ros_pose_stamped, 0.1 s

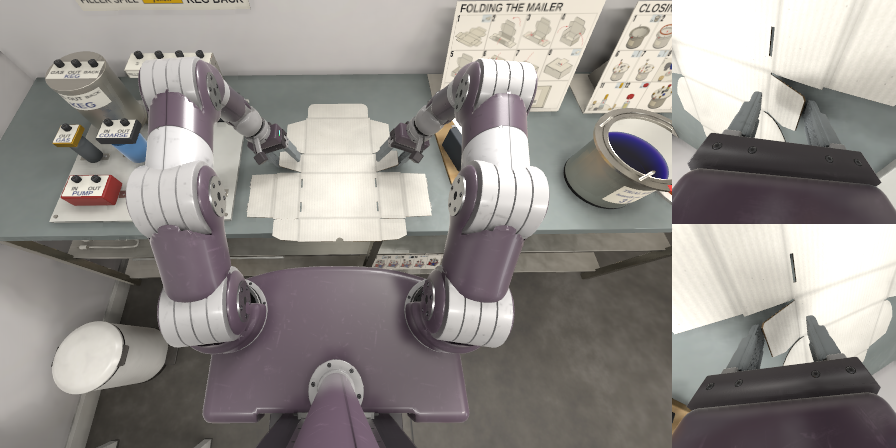R 530 -162 35, 2 41 -91, 0 91 41, 60. L 530 147 34, 4 -42 -91, 1 91 -42, 60. Base. Head 0 66. Camera 4 0 739, 40 0 -91, 0 -100 0
right_pose: {position: {x: 0.5300, y: -0.1624, z: 0.0347}, orientation: {x: 0.003, y: 0.978, z: 0.209, w: 0.011}}
right_gripper: {position: 0.0604}
left_pose: {position: {x: 0.5300, y: 0.1471, z: 0.0339}, orientation: {x: 0.001, y: 0.977, z: -0.213, w: 0.019}}
left_gripper: {position: 0.0597}
base: {forward: 0.0000, left: 0.0000, turn_left: 0.000}
head: {pan: -0.001, tilt: 1.152}

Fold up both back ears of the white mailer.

right_pose: {position: {x: 0.5308, y: -0.1508, z: 0.0517}, orientation: {x: 0.002, y: 0.975, z: 0.222, w: 0.020}}
right_gripper: {position: 0.0554}
left_pose: {position: {x: 0.5298, y: 0.1353, z: 0.0508}, orientation: {x: -0.002, y: 0.974, z: -0.226, w: 0.028}}
left_gripper: {position: 0.0547}
base: {forward: 0.0000, left: -0.0001, turn_left: -0.001}
